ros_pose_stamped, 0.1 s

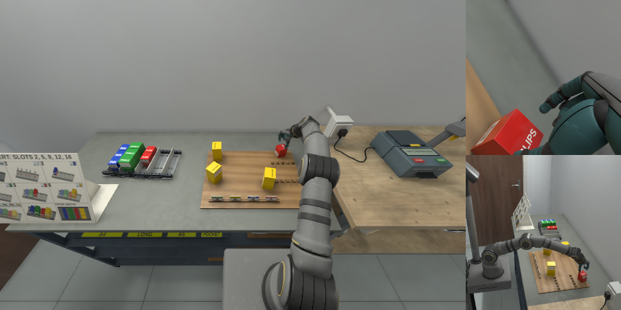R 678 -113 96, 0 1 -100, 95 31 1, 33, tips 13 8 104, 13 70 105, 6 36 62. Base. Head 0 46. Camera 21 158 682, 70 0 -72, 0 -100 0
pose: {position: {x: 0.6782, y: -0.1128, z: 0.0956}, orientation: {x: -0.588, y: -0.809, z: -0.005, w: 0.001}}
gripper: {position: 0.0325}
thumb: {thumb_x: 0.0128, thumb_y: 0.0081, thumb_z: 0.1045}
index: {index_x: 0.0130, index_y: 0.0699, index_z: 0.1054}
middle: {middle_x: 0.0056, middle_y: 0.0365, middle_z: 0.0619}
base: {forward: 0.0000, left: 0.0000, turn_left: 0.000}
head: {pan: 0.000, tilt: 0.801}

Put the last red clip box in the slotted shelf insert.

pose: {position: {x: 0.6787, y: -0.1156, z: 0.0952}, orientation: {x: -0.594, y: -0.804, z: -0.004, w: 0.001}}
thumb: {thumb_x: 0.0130, thumb_y: 0.0077, thumb_z: 0.1045}
index: {index_x: 0.0131, index_y: 0.0701, index_z: 0.1054}
middle: {middle_x: 0.0056, middle_y: 0.0367, middle_z: 0.0618}
base: {forward: 0.0000, left: -0.0002, turn_left: 0.000}
